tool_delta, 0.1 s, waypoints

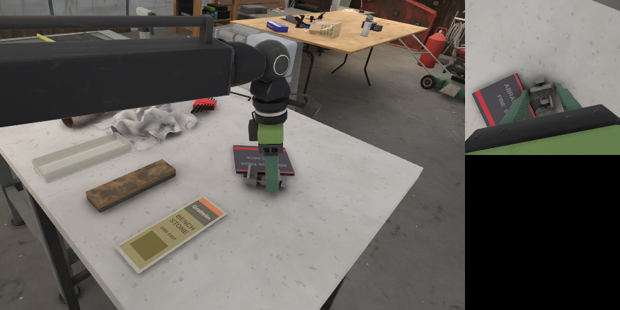R 131 410 547, 19 98 -3, -13 0 -99, 59. Camera 433, 6 55 83, 99 -10 0

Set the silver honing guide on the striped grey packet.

R500500500500500499476
